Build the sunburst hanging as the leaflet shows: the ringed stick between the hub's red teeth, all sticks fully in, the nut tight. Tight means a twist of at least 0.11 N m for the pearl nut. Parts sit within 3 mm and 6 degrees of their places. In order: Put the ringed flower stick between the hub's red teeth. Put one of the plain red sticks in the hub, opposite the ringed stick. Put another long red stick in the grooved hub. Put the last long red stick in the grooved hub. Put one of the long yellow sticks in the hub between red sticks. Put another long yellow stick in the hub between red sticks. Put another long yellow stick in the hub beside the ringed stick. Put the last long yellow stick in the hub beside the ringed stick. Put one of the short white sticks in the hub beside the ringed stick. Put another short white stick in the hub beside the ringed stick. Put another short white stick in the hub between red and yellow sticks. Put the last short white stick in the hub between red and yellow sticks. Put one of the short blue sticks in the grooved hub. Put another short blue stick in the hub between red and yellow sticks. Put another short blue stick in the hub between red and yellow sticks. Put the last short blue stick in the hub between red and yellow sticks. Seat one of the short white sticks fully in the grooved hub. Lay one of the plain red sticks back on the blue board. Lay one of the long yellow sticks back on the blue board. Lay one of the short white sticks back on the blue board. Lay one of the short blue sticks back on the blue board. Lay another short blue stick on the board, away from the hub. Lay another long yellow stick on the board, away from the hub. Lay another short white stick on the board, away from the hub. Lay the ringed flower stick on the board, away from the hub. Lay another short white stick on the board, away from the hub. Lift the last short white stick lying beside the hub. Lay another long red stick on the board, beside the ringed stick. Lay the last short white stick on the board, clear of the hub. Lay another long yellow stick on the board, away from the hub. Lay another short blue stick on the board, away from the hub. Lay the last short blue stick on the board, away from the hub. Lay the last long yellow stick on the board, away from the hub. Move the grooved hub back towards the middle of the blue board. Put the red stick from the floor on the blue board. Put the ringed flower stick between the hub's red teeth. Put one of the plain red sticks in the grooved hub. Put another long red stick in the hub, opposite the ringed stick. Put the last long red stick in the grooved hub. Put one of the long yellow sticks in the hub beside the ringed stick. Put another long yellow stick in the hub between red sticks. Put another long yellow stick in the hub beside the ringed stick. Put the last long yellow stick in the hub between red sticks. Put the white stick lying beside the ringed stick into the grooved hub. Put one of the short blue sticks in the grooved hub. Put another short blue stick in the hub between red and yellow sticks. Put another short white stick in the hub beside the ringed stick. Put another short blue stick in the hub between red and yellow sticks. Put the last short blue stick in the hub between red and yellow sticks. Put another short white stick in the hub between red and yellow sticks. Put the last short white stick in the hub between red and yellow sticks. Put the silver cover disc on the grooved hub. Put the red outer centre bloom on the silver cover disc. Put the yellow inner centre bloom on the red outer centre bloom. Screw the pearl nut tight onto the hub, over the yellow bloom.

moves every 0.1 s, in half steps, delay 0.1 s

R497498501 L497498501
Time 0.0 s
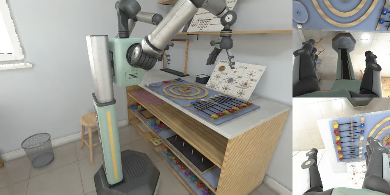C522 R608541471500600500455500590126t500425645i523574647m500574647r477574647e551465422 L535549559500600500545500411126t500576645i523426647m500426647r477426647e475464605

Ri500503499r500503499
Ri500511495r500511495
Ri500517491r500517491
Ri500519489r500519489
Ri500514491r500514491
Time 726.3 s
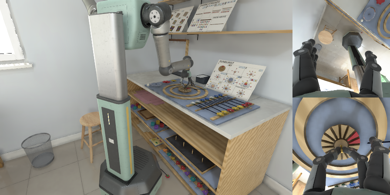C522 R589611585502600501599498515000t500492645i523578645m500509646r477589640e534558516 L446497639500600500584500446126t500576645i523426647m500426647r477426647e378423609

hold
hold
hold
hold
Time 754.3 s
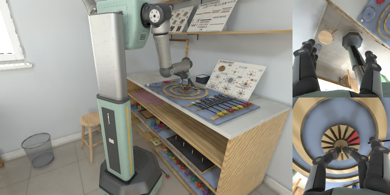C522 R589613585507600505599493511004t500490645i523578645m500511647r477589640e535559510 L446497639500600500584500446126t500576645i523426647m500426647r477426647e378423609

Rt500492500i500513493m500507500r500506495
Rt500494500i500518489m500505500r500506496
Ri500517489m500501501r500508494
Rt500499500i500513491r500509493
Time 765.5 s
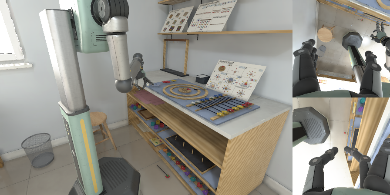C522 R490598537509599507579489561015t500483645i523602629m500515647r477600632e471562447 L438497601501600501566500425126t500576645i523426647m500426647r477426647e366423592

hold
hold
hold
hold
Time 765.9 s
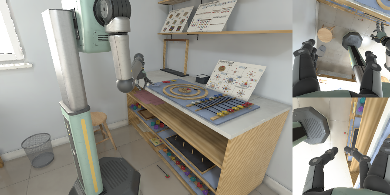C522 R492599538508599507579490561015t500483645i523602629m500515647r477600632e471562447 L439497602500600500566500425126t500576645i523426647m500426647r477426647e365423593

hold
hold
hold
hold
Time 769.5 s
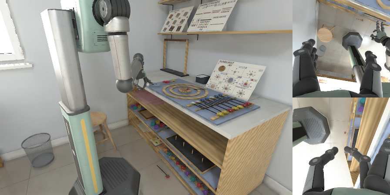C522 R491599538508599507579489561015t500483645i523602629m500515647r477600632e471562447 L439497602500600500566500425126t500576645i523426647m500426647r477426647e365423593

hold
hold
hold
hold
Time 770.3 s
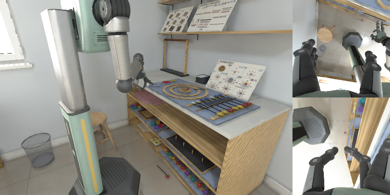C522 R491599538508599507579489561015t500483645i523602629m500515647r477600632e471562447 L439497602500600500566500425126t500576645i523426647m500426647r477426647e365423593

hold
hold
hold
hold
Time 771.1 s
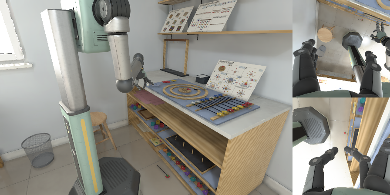C522 R491599538508599507579489561015t500483645i523602629m500515647r477600632e471562447 L439497602500600500566500425126t500576645i523426647m500426647r477426647e365423593

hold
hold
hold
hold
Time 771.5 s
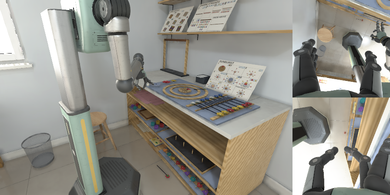C522 R491599538508599507579489561015t500483645i523602629m500515647r477600632e471562447 L439497602500600500566500425126t500576645i523426647m500426647r477426647e365423593

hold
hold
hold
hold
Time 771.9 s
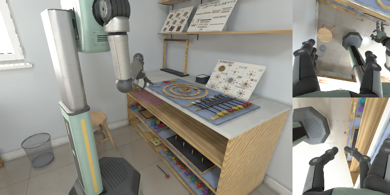C522 R491599538508599507579489561015t500483645i523602629m500515647r477600632e471562447 L439497602500600500566500425126t500576645i523426647m500426647r477426647e365423593

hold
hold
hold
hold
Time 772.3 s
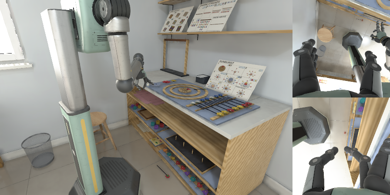C522 R491599538508599507579489561015t500483645i523602629m500515647r477600632e471562447 L439497602500600500566500425126t500576645i523426647m500426647r477426647e365423593

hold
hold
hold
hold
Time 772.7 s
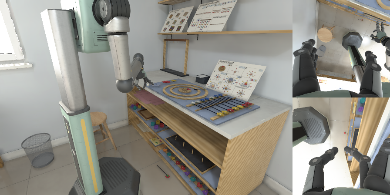C522 R491599538508599507579489561015t500483645i523602629m500515647r477600632e471562447 L439497602500600500566500425126t500576645i523426647m500426647r477426647e365423593

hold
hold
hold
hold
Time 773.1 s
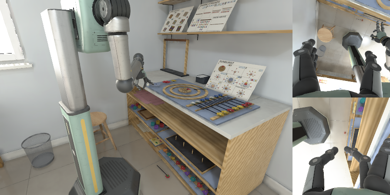C522 R491599538508599507579489561015t500483645i523602629m500515647r477600632e471562447 L439497602500600500566500425126t500576645i523426647m500426647r477426647e365423593

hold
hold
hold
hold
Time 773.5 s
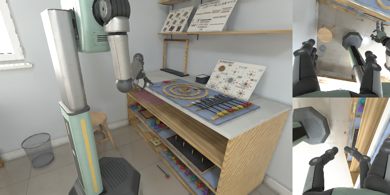C522 R491599538508599507579489561015t500483645i523602629m500515647r477600632e471562447 L439497602500600500566500425126t500576645i523426647m500426647r477426647e365423593

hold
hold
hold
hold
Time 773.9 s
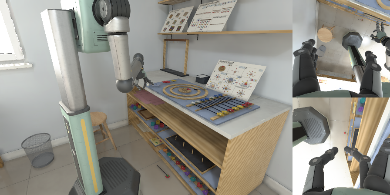C522 R491599538508599507579489561015t500483645i523602629m500515647r477600632e471562447 L439497602500600500566500425126t500576645i523426647m500426647r477426647e365423593

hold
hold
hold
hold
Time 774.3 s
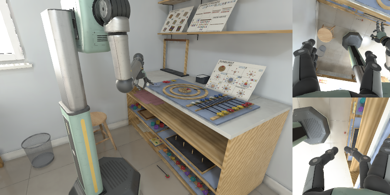C522 R491599538508599507579489561015t500483645i523602629m500515647r477600632e471562447 L439497602500600500566500425126t500576645i523426647m500426647r477426647e365423593

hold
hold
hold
R500504497 L499502496
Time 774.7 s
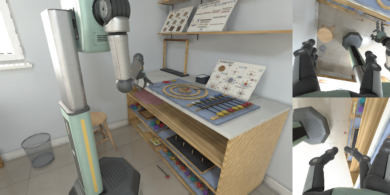C522 R491599538508599507579489561015t500483645i523602629m500515647r477600632e471562447 L439497602500600500566500425126t500576645i523426647m500426647r477426647e365423593

R500510497e500510503 L499508496e501510501
R499516496e500520503 L500516497e503518500
R500522497e500528503 L500522497e503526500
R500526497e500530503 L500526497e503530500
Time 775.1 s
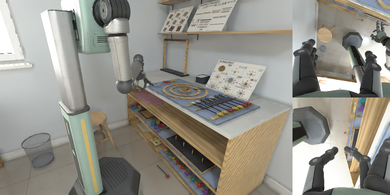C522 R491602537508599507579489561015t500483645i523602629m500515647r477600632e471566447 L439500602500600500566500425126t500576645i523426647m500426647r477426647e365427593

R500534497e500536503 L500532494e503536500
R499540499e501540501 L500540494e503540500
R500546497e501542501 L499546496e501544501
R500550497e500542500 L500550497e501546504
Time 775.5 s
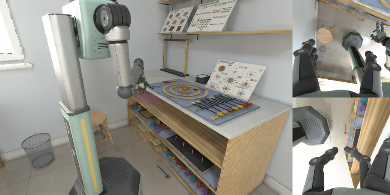C522 R491612538508599507579489561015t500483645i523602629m500515647r477600632e471574447 L439510602500600500566500425126t500576645i523426647m500426647r477426647e365435593

R500548497e500542500 L500546497e501546504
R500544497e501542501 L500542497e501544501
R500542497e501542501 L499542496e501542501
R500540497e500542503 L499540496e501542501
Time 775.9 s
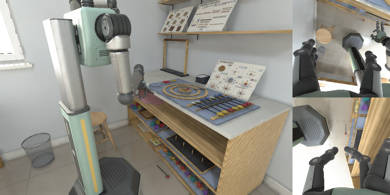C522 R491621538508599507579489561015t500483645i523602629m500515647r477600632e472584446 L439519602500600500566500425126t500576645i523426647m500426647r477426647e365445593

R499540499e500540503 L500538497e501542501
R499536499e500540503 L500536497e503538500
R500538497e500540503 L500538497e503540500
R500538497e500540503 L499538496e503540500
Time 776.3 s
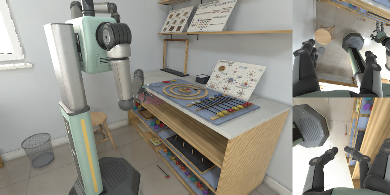C522 R491631537508599507579489561015t500483645i523602629m500515647r477600632e472593446 L439529602500600500566500425126t500576645i523426647m500426647r477426647e365454593

R499536499e500540503 L499536496e501538499
R499538499e500540503 L499538496e501540501
R500540497e500540503 L500538497e501542501
R500538497e500540503 L500538497e503540500
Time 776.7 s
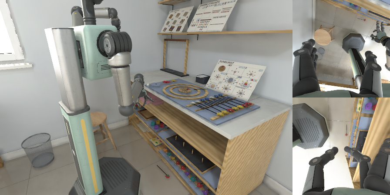C522 R491640538508599507579489561015t500483645i523602629m500515647r477600632e471602446 L439538602500600500566500425126t500576645i523426647m500426647r477426647e365463593

R500538497e500542503 L500538497e503540500
R500542497e501542501 L502540496e503542500
R500542497e501542501 L502540496e503542500
R501542499e500540503 L499542496e501542501
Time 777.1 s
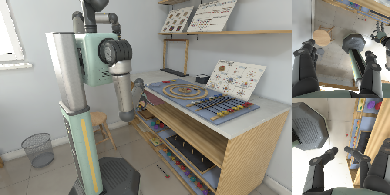C522 R491648537508599507579490561015t500483645i523602629m500515647r477600632e472611446 L439546602500600500566500425126t500576645i523426647m500426647r477426647e366472593

R500540500e500540503 L499540496e501542501
R499538499e500540503 L500538497e501540501
R500536497e500540503 L500536497e501538499
R500536497e500540503 L500536497e501540499
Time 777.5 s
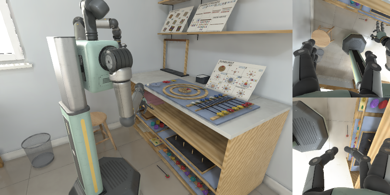C522 R491658538508599507579489561015t500483645i523602629m500515647r477600632e471620446 L439556602500600500566500425126t500576645i523426647m500426647r477426647e365481593

R500540497e501542501 L500538497e501542501
R499544499e501542501 L500542497e501544501
R500540497e500542503 L500540497e500542500
R500538497e500542503 L499540496e500542500
